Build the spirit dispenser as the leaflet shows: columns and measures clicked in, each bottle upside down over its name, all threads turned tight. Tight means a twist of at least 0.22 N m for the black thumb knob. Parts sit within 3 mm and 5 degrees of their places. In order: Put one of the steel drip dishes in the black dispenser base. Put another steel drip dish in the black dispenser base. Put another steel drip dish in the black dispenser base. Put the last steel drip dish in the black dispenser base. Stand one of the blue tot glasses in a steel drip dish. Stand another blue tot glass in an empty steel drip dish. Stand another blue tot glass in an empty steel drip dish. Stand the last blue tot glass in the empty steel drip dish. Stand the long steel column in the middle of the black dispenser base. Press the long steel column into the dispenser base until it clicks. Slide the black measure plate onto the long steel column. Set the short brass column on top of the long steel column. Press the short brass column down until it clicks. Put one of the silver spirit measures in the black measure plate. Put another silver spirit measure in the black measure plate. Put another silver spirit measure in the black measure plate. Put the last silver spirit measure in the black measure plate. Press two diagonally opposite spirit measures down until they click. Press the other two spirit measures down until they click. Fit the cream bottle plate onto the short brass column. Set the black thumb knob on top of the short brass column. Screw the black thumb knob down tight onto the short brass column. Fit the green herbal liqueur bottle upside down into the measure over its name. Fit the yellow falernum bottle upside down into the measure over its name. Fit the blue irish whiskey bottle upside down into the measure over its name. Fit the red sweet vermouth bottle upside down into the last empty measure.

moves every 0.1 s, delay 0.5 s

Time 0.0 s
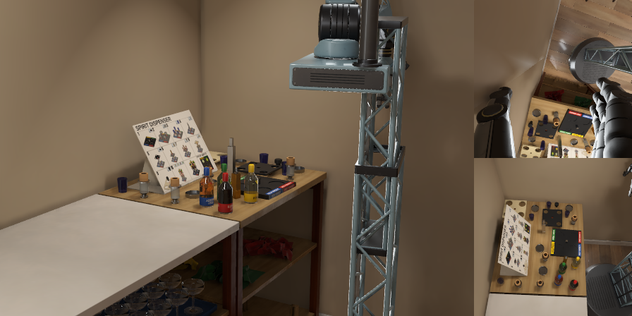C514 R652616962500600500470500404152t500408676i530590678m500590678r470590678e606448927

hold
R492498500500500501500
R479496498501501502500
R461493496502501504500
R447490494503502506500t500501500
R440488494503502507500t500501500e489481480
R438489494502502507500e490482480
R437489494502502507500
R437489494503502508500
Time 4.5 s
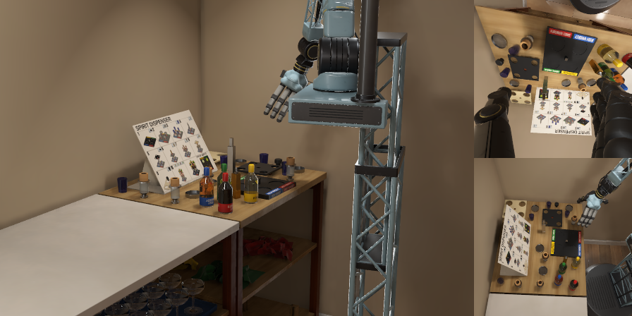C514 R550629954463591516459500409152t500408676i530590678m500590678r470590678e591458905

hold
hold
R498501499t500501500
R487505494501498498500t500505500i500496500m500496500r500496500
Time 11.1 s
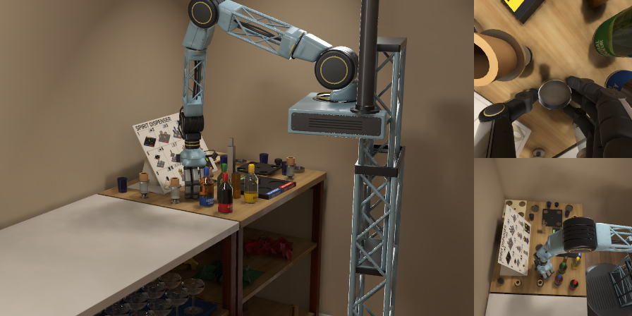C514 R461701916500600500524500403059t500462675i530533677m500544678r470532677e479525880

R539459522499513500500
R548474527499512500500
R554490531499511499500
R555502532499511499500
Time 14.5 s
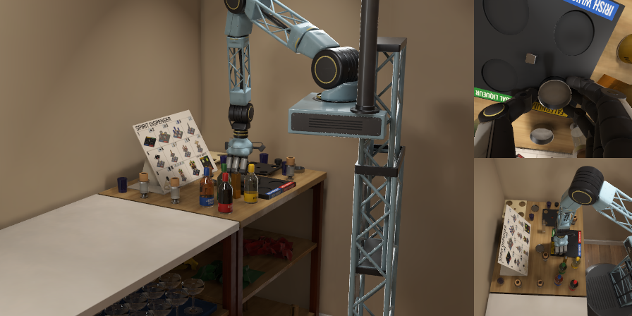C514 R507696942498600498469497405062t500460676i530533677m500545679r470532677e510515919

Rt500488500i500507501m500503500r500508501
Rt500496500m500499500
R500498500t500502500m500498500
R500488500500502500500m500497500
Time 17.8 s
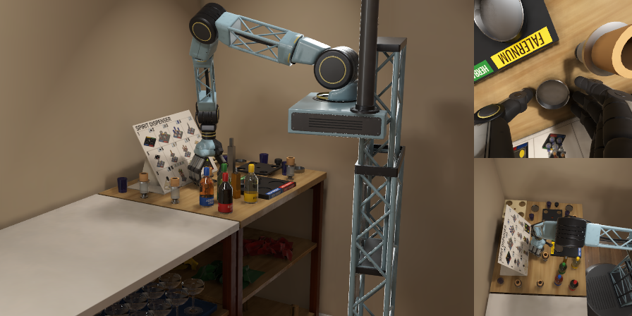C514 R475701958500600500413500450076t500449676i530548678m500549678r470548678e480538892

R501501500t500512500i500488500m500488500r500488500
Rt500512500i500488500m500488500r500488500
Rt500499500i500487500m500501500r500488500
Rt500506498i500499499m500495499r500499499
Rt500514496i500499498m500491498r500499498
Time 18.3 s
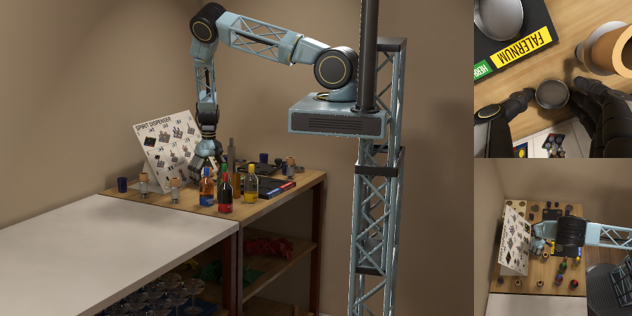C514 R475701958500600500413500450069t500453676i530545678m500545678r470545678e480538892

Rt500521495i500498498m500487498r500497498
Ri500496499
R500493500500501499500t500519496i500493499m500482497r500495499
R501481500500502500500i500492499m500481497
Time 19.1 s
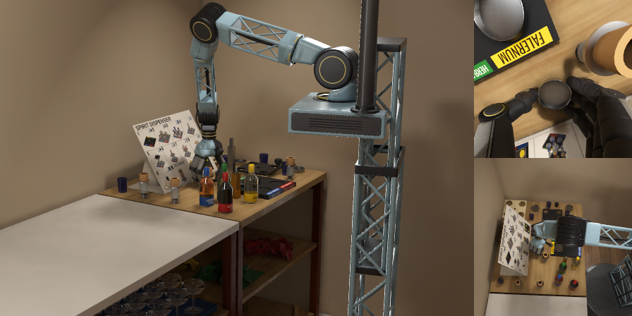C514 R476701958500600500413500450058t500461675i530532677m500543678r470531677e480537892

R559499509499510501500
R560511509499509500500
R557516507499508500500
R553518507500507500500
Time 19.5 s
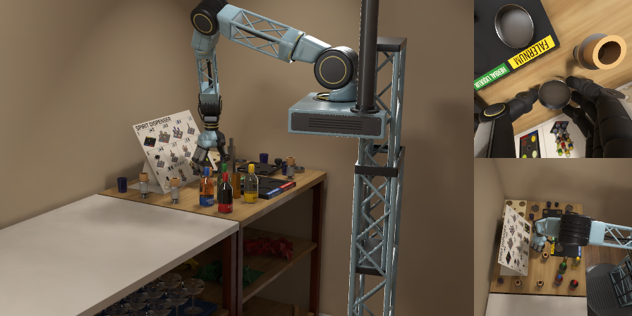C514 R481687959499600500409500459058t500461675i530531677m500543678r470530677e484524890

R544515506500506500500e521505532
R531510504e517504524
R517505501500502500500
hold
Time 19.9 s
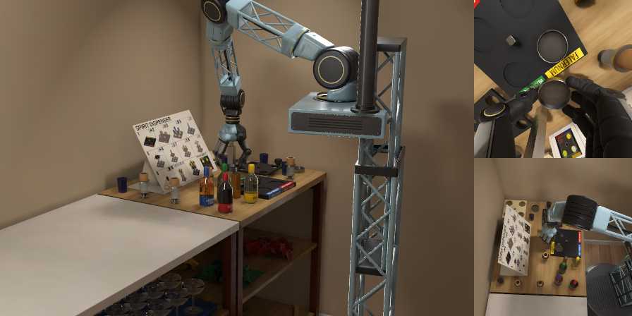C514 R502686962498600500405498470058t500461675i530531677m500543678r470530677e491521900

hold
hold
hold
hold
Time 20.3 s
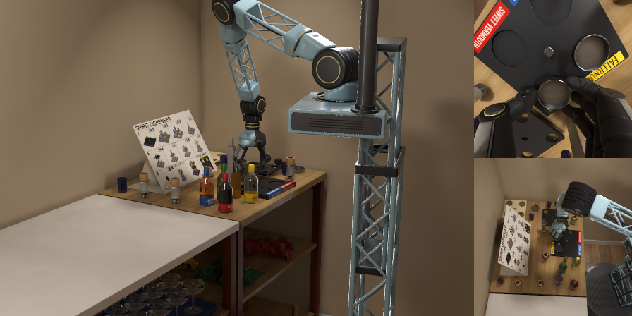C514 R520693964498600500402498478058t500461675i530531677m500543678r470530677e500523914

R501504501
R502509502500500501500
R502509502
R501506501
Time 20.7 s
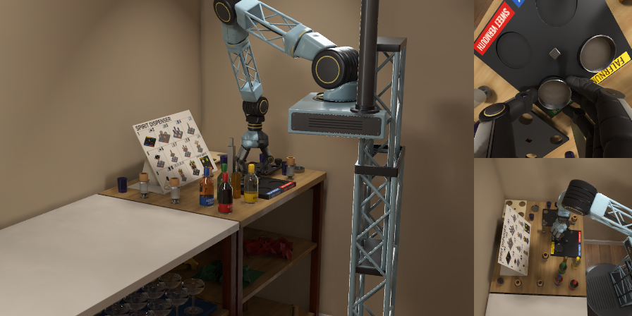C514 R522693964498600500402498479058t500461675i530531677m500543678r470530677e501523915

R499503499
hold
hold
hold
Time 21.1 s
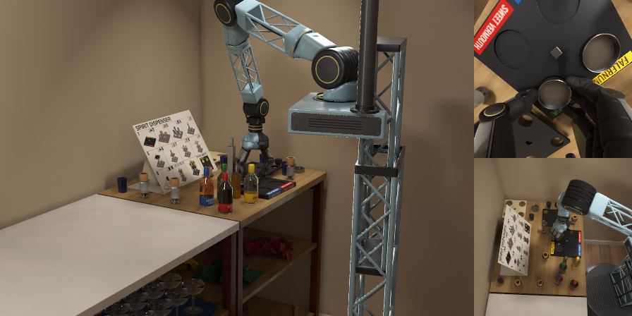C514 R523696965498600500402498479058t500461675i530531677m500543678r470530677e501524916

Rt500509499i500497500m500490499r500498500
Rt500501500i500499500m500499500r500499500
Rt500499500i500501500m500501500r500501500
hold
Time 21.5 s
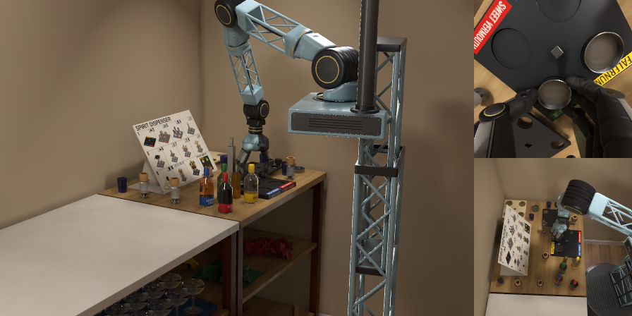C514 R523697965498600500402498479058t500461675i530531677m500543678r470530677e502525917

Rt500499500i500501500m500501500r500501500
Rt500499500i500501500r500502500
Rt500495500i500506500m500504500r500506500
Rt500490500i500515500m500509500r500516501
Rt500486500i500516500m500509500r500516501
Rt500487500i500510501m500505500r500511501
Rt500489499i500504500m500501499
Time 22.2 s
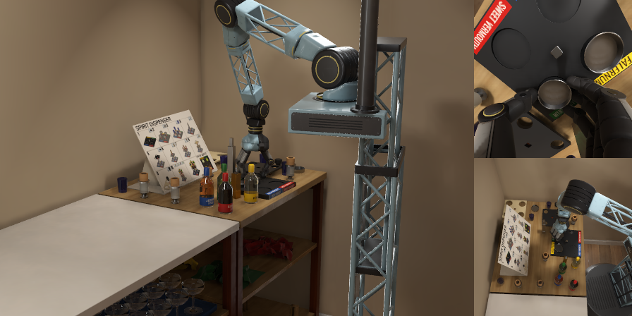C514 R523697965498600500402498479063t500459676i530533678m500546679r470532677e502525917

Rt500493500m500498500
R500493500t500501500m500497500
R500480500500501500500t500505501m500497500
R500463500500503500500m500497500
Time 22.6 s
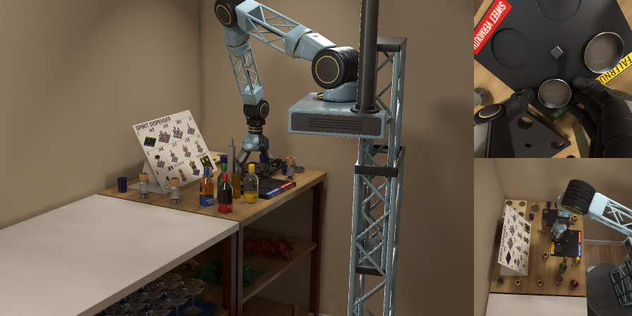C514 R523697965497600500402498479082t500448676i530548678m500554679r470547678e502525917

R500448500500504500500t500504500m500497500
R500440503500506500500e501460468
R499437507500507499500e501462466
R497441517499508499500t500501500e499472471
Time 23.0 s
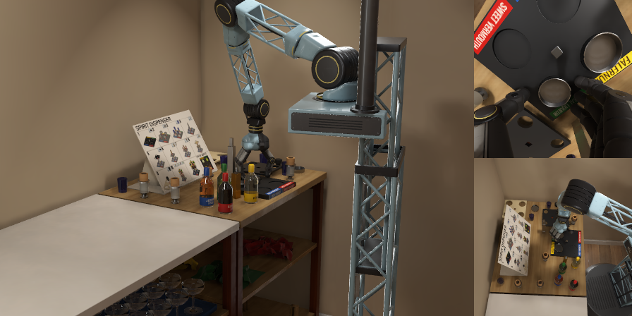C514 R523695965497600500402497479084t500444675i530548678m500552678r470548678e502525917

R493448530499509499500e497486481
R491462544499509499500e495503496
R490478556500509499500e494518511
R489492562500508499500e495530524
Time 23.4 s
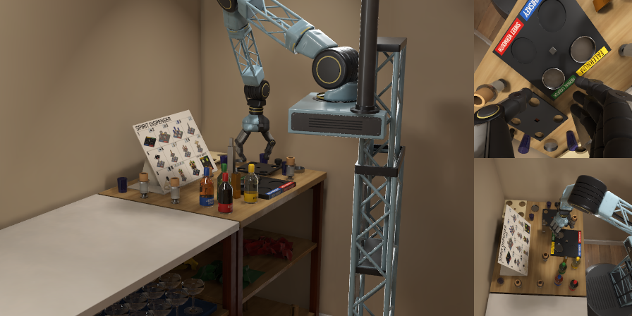C514 R523670966497600501401497487077t500449676i530548678m500549678r470548678e502507904

R488502563500507499500e497537531
R488507562500506500500e500540534
R488509563501506500500e504541535
R488510563501506500500e508543537
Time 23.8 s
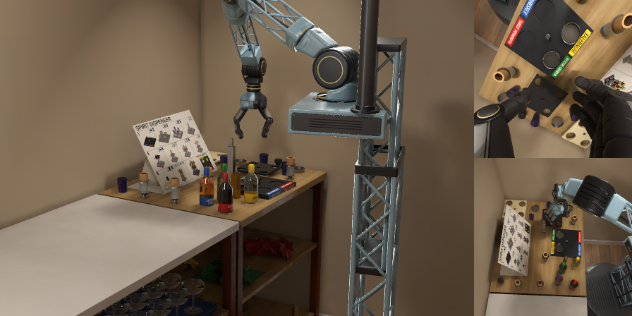C514 R520654979498600500400498499076t500449676i530548678m500549678r470548678e502503899

R488512562501506500500e512545538
R489518559501507501500
R489526555501508501500
R491538547501508501500
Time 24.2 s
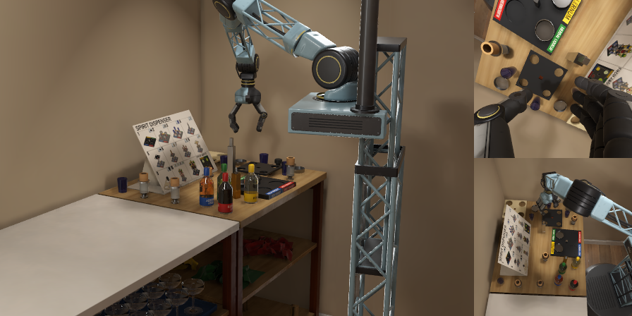C514 R515654999499600499400499509076t500449676i530549678m500549678r470548678e500518910

R492549538501508501500
R495555526501507501500
R497556514502506501500
R499548506502505501500
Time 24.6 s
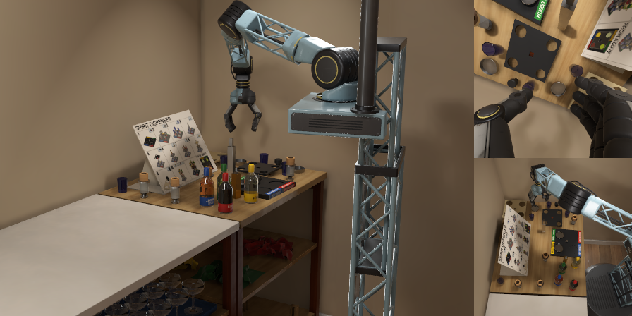C514 R510661999500600499402500520076t500449676i530549678m500549678r470548678e506543930

R499534502501504501500
R500519501e504510504
R500509500
R500501500
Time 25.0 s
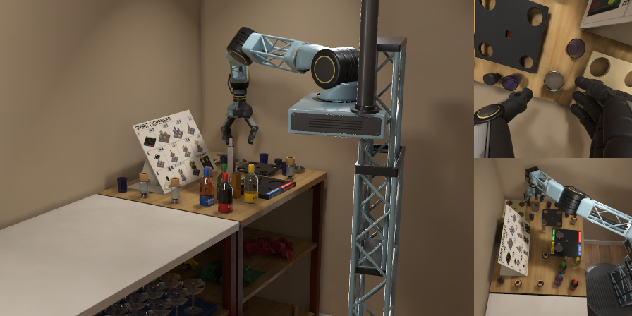C514 R508679999500600498404501529076t500449676i530549678m500549678r470548678e513562939

hold
hold
hold
R500511500501500500500
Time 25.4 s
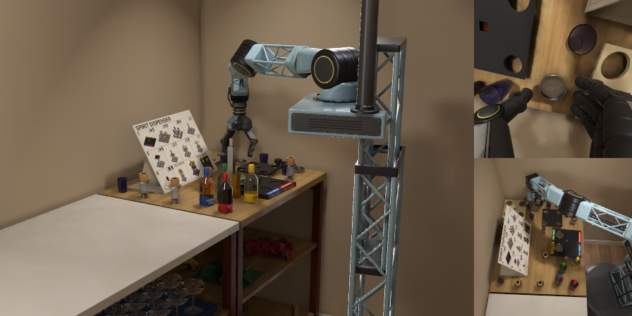C514 R508692999500600499406500533076t500449676i530549678m500549678r470548678e516574942

R500522501
R500524501
R500517501
R500508499
hold
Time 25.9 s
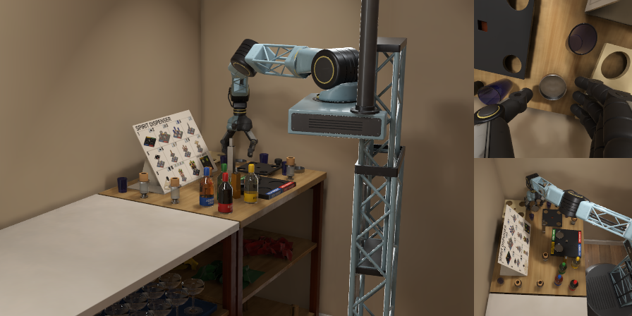C514 R508692999499600500406499533076t500449676i530549678m500549678r470548678e516575942

Rr500501500
hold
Rt500502500i500498500m500498500r500498500
Rt500505500i500495500m500495500r500495500
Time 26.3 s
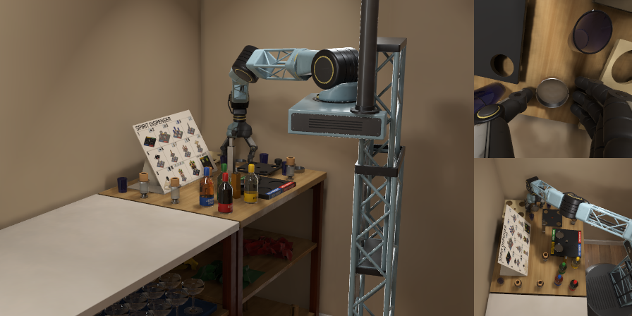C514 R508701999499600500406499534076t500449676i530549678m500549678r470548678e518581943

Rt500509500i500491500m500491500r500491500
Rt500511500i500489500m500488500r500489500
Rt500512500i500488500m500488500r500488500
Rt500503500i500488500m500498500r500488500
Rt500503500i500499500m500498500r500499500
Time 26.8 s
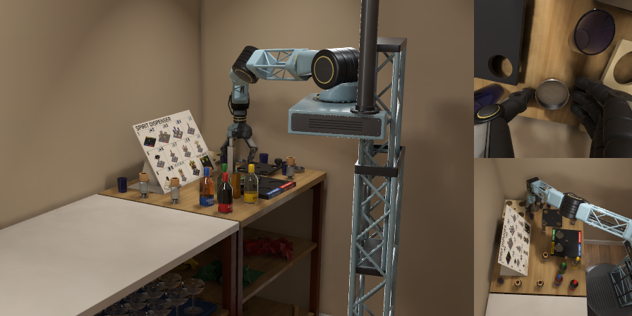C514 R508701999499600501406499534074t500450676i530547678m500548678r470547678e518581943

Rt500510498i500499499m500493499r500499499
Rt500518496i500497499m500489498r500497498
Rt500520495i500494498m500487498r500494498
R500499500t500520495i500492498m500483497r500492498
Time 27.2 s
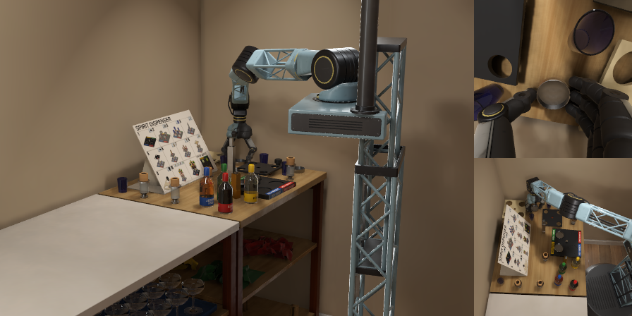C514 R507701999499600501406499533061t500458676i530534678m500542679r470534678e518580942

R500488499t500519495m500481497
R501473496
R504458488500499500500i500493499r500495499
R509452478500498500500e478445482
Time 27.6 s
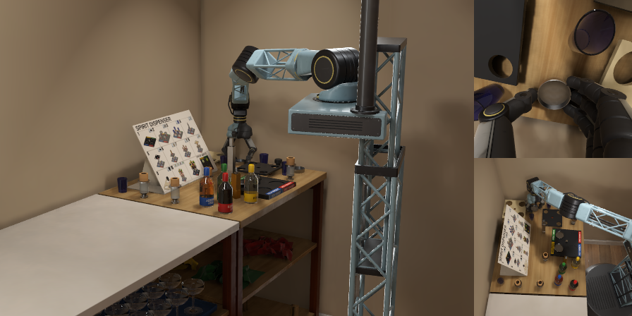C514 R508701999499600500406499533059t500461676i530532677m500544678r470531677e518580943

R513459467e477441477
R517470458500499499500
R520483450499498499500
R521491445
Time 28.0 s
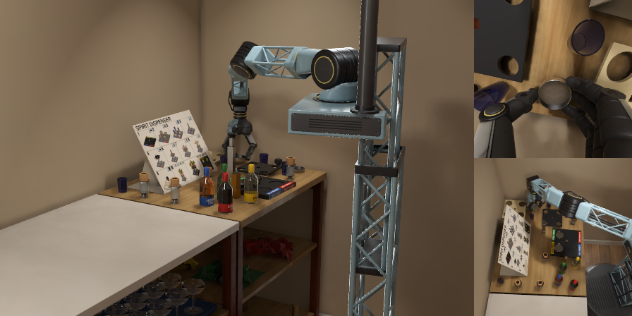C514 R508694999499600501406499533059t500461675i530532677m500544678r470530677e516576941

R523497442499499500500
R524499440499499500500e493462478
R525500439499498499500e497463480
R524501439499498499500
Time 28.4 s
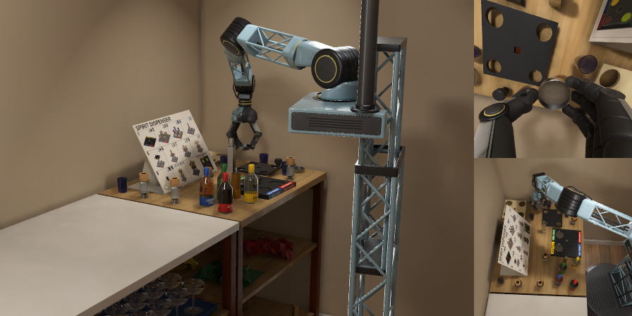C514 R515679999498600501405498531059t500461675i530532677m500543678r470530677e505548930

R524501440
R524501440499499500500
R524501440499498500500
R524503440
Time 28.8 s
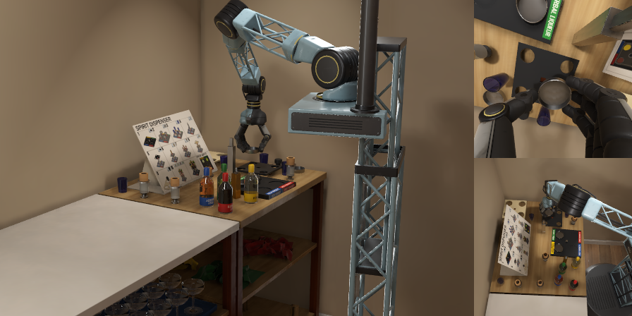C514 R524678999498600501404498529059t500461675i530532677m500543678r470530677e501532920

R523508441499499500500
R522514444499499500500
R519521454499498500500
R514527466
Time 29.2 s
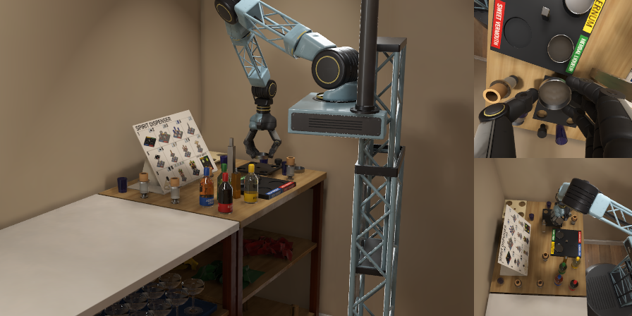C514 R534679978498600501404497526059t500461675i530532677m500543678r470530677e503518914

R508527481
R503521491500499500500
R501511497
hold
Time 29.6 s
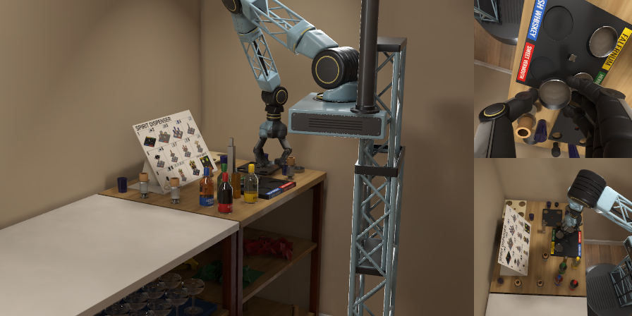C514 R542683957497600501403497525059t500461675i530532677m500543678r470530677e507513914

hold
R500500500
hold
hold
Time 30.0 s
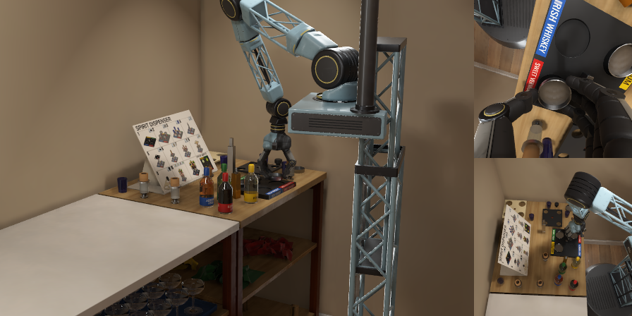C514 R545693950498600501403497523059t500461675i530532677m500543678r470530677e507519919

hold
R503505501
R505510501
R504510500
R502506500
hold
R500501500
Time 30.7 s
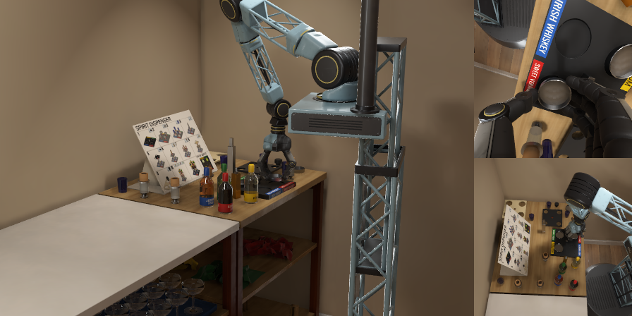C514 R545693950497600501403497523059t500461675i530532677m500543678r470530677e506520919

hold
hold
Rt500514497i500495499m500485498r500497500
Rt500505500i500498500m500495500r500499500
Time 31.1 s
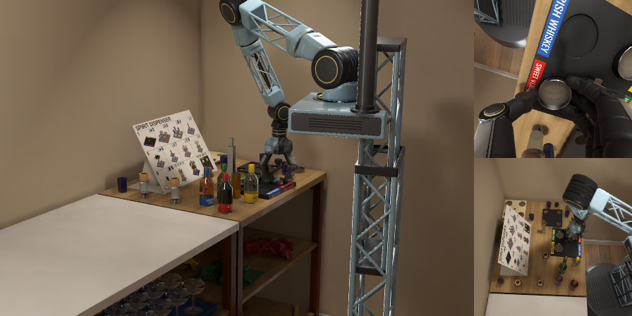C514 R546697950498600501403497523059t500461675i530532677m500543678r470530677e506524921

Rt500499500i500501500m500501500r500501500
hold
Rt500499500i500501500
Rt500499500i500501500m500501500r500501500
Rt500497500i500503500m500502500r500503500
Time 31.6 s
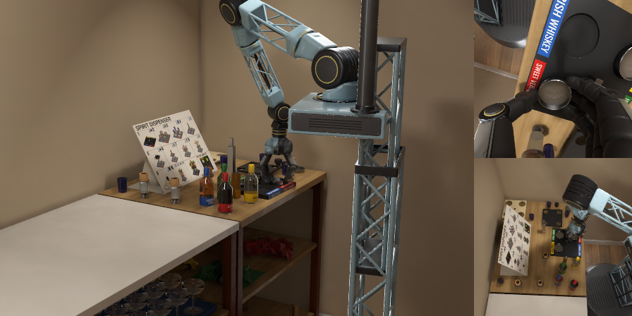C514 R546697950498600501403498523060t500461676i530532678m500544679r470531677e506524921

Rt500492500i500510500m500506500r500511500
Rt500488500i500516500m500508499r500518500
Rt500487500i500512500m500506499r500513500
Rt500490500i500511500m500502500r500507501
Rt500498500i500509500m500499500
R498498500t500502500i500509500m500497500
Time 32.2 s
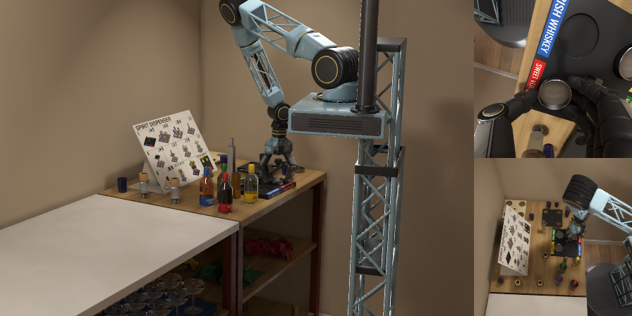C514 R546697950498600501403498523064t500459675i530535678m500547679r470533677e506524921

R499487501500502500500t500504500i500509500m500497500
R500474504500504499500m500497500
R504460511501508499500i500502500m500497500
R508453520501512498500i500497500m500497500
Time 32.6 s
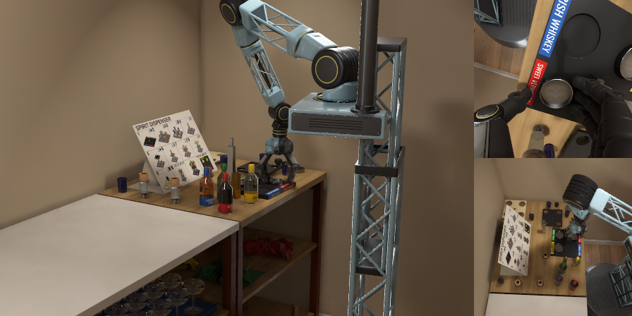C514 R547697950497600501403497523083t500446676i530544678m500553678r470548678e506524921

R514459535501514498500i500496500
R519471549501515498500
R523486557501515498500
R524497561501513498500
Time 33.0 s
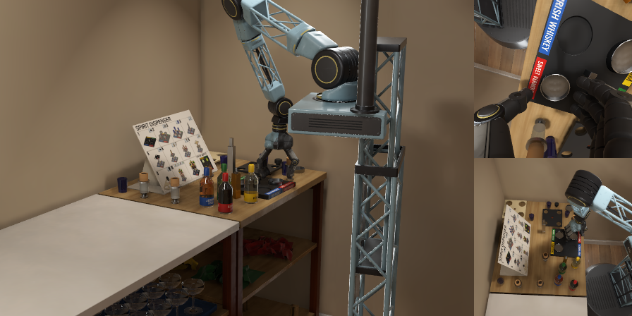C514 R547687952498600502404497529076t500450676i530552678m500550678r470548678e510514919

R524505561501512498500
R525508561501511498500
R524512561502511498500e508538529
R523517558503511499500e512539530
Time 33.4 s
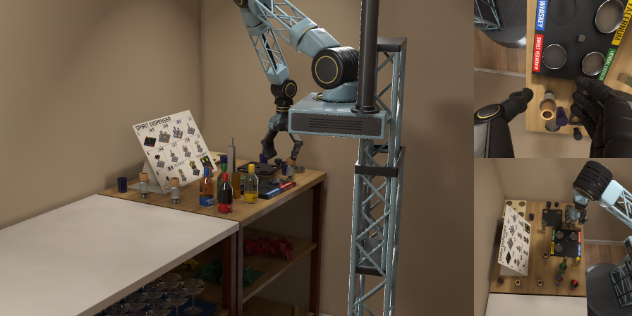C514 R553674967500600503411499546074t500450676i530549678m500548678r470548678e513507917

R520527550503512499500e512542528
R516534540503513499500
R509532525503511499500
R504524511503508499500
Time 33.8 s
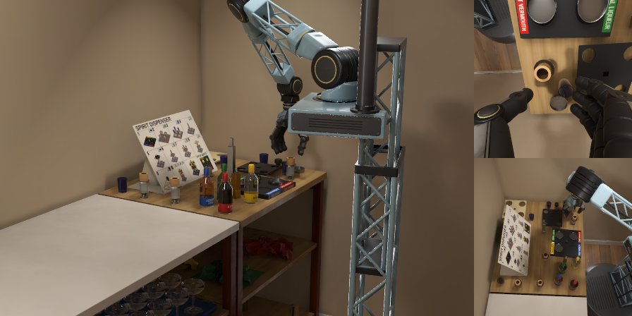C514 R564676992504600503420501560074t500450676i530549678m500548678r470548678e513521926

R501513502
hold
hold
hold
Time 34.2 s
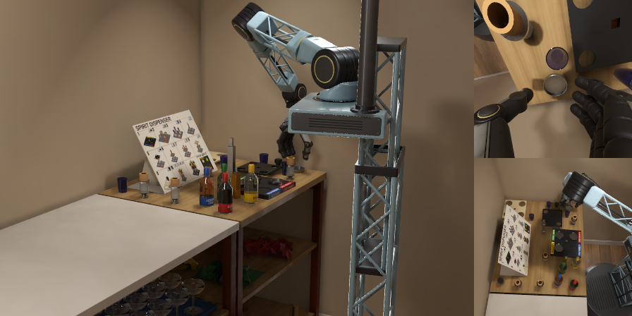C514 R571687999506600504432501574074t500450676i530549678m500548678r470548678e518539938

hold
R500511500500496500500t500499500m500501500r500501500
R501522501501493500500
R501524501501494500500
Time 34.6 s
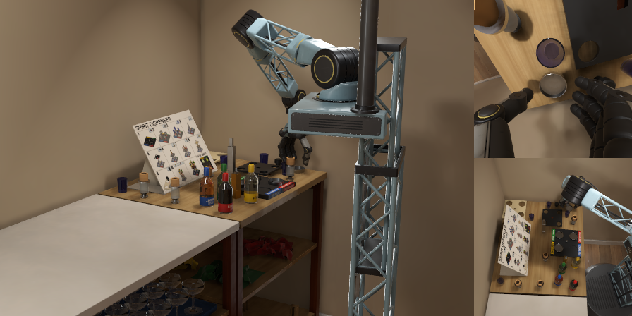C514 R572692999507600506436500577074t500450676i530549678m500548678r470548678e518546940

R500516501
R500508500
hold
R500502499i500500501
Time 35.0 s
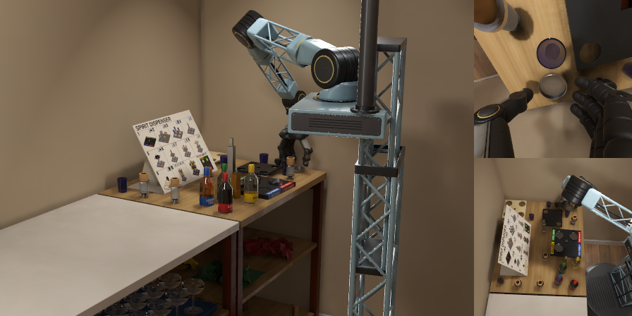C514 R572695999507600506433500575075t500450676i530549678m500548678r470548678e518546940

hold
Rt500502500i500498501m500498500r500498500
Rt500505501i500495501m500495500r500495500
Rt500509500i500491500m500491500r500491500
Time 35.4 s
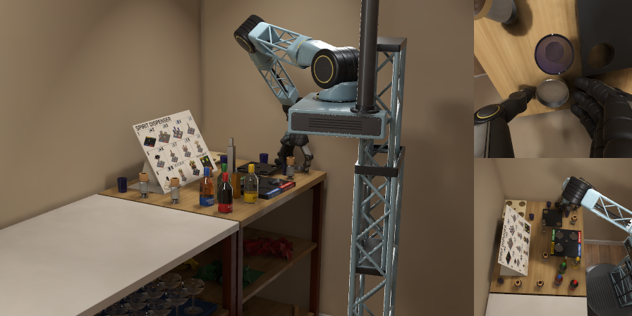C514 R572701999507599508431499572075t500450676i530548677m500548678r470548678e520551942

Rt500511500i500488500m500489500r500489500
Rt500512500i500488500m500488500r500488500
R500502499499500499500t500499500i500488500m500500499r500488500
Rt500498500i500488501r500495500
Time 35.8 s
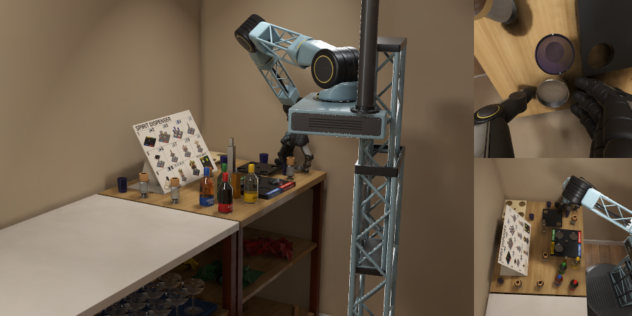C514 R572700999506599508431498572073t500451676i530548678m500547678r470547678e520550942

Ri500489500m500500499r500495499
Rt500506499i500501500m500498500r500499500
Rt500514498i500498499m500493500r500495499
Rt500521496i500495498m500490499r500492498
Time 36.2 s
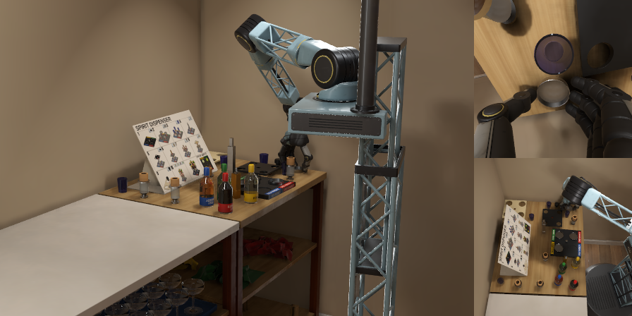C514 R572700999506600508431499572060t500458676i530539678m500541679r470534678e520550943

Rt500520495i500492498m500487498r500492498
R500499500t500519495i500490498m500483497r500491498
R499488500500498500500t500519495
R499474500500496500500i500492499e500478495
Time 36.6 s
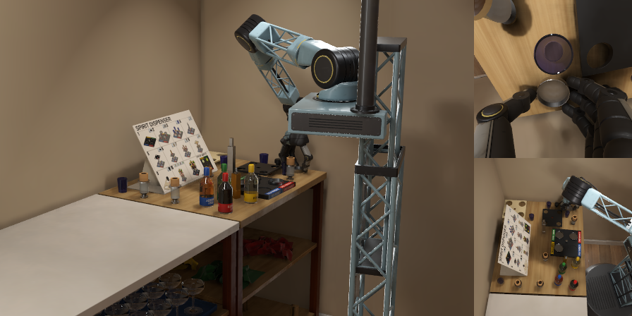C514 R572701999506600507431499572060t500458676i530534678m500542678r470530678e520551943

R500459500500494500500r500494498e500467492
R501451499499492500500e500462489
R499445497499490500500e500457485
R496443490499487500500
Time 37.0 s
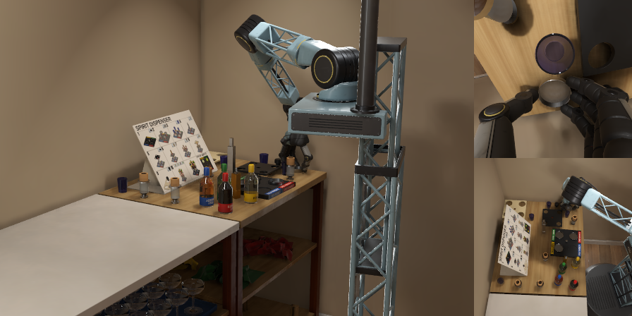C514 R572699999506600507430499571058t500461676i530532677m500543678r470526677e520549942

R489447477499484501500
R483457463499483501500
R477478451499483501500
R474497445500485500500e495465473
